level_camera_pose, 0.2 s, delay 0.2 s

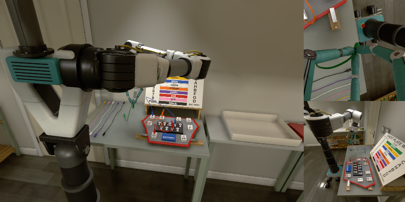R -99 447 854, -7 94 -33, -74 -27 -62, 3, tips 0 -6 199, 8 5 200, -6 6 200. Base. Camera 1549, 1 46 89, 100 -2 0
R475612463493594467426473438003t500500500i500500500m500500500 B500500500

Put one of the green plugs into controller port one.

R504622480493599487468485406000t500502499i494497498m505498498
